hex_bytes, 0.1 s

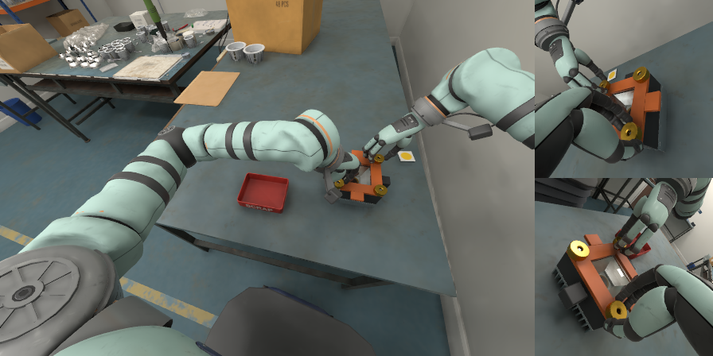R 247 377 296, 0 100 -1, -100 0 -6, 24, tips 13 22 104, 17 58 105, 3 58 105. L 130 376 229, -1 100 0, -89 -1 -46, 23, tips 13 -23 104, 18 -59 105, 3 -59 105. Base. Camera 464, -9 83 56, 99 11 0

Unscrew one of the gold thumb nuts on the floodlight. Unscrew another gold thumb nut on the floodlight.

8088027F6801807ABAA567FF7D88008008237FF80081D7FF8048067F68037F6AC3A617FE82D8007FF7E08008007EA800800800800
